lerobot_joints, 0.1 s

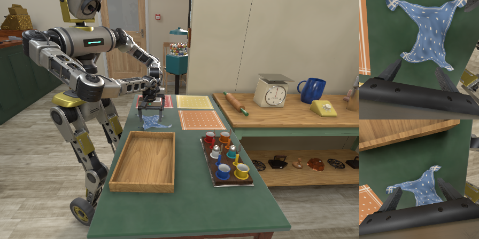R joints 66 6 -93 86 70 -79 -38, 374 66 53, -4 9 -100, -87 -49 -1, 92. L joints 22 53 -49 126 51 -89 -3, 312 199 53, 4 -9 -100, -87 -50 0, 88. Torso joints 428. Base. Camera 909 -700 543, -38 80 -46, 89 45 4
{"right_j1.pos": 66.4, "right_j2.pos": 5.6, "right_j3.pos": -92.6, "right_j4.pos": 85.5, "right_j5.pos": 69.7, "right_j6.pos": -79.0, "right_j7.pos": -37.8, "right_grip.pos": 84, "left_j1.pos": 22.1, "left_j2.pos": 53.0, "left_j3.pos": -48.8, "left_j4.pos": 126.4, "left_j5.pos": 51.2, "left_j6.pos": -89.3, "left_j7.pos": -2.9, "left_grip.pos": 80, "t1.pos": 427.9, "forward.pos": 0.0, "left.pos": 0.0, "turn_left.pos": 0.0}

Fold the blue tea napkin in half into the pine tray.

{"right_j1.pos": 64.6, "right_j2.pos": 9.2, "right_j3.pos": -91.3, "right_j4.pos": 90.0, "right_j5.pos": 69.0, "right_j6.pos": -77.0, "right_j7.pos": -29.5, "right_grip.pos": 87, "left_j1.pos": 22.4, "left_j2.pos": 55.2, "left_j3.pos": -48.2, "left_j4.pos": 124.9, "left_j5.pos": 54.4, "left_j6.pos": -84.1, "left_j7.pos": -13.4, "left_grip.pos": 80, "t1.pos": 427.9, "forward.pos": 0.0, "left.pos": 0.1, "turn_left.pos": 0.0}
